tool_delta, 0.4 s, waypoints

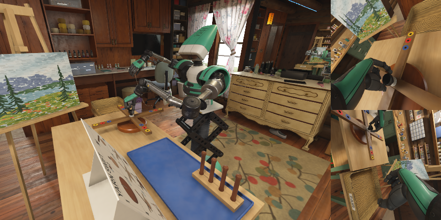R -265 257 1406, -47 86 18, -38 -1 -93, 53, tips 15 13 124, 21 80 126, 4 81 125, -12 81 122, -27 83 109. L -225 419 976, -1 100 -2, 100 1 -8, 10, tips -6 -29 124, 34 -64 126, 7 -45 69, -10 -41 62, -22 -41 56. Base. Camera 536, 0 39 92, 100 -1 0

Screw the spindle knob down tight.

R500500500500500500501t500500499m500500500r500500500l500499500 L500501501500500500516t519511500i481489500m500500499r500500500l500500500 B500500500
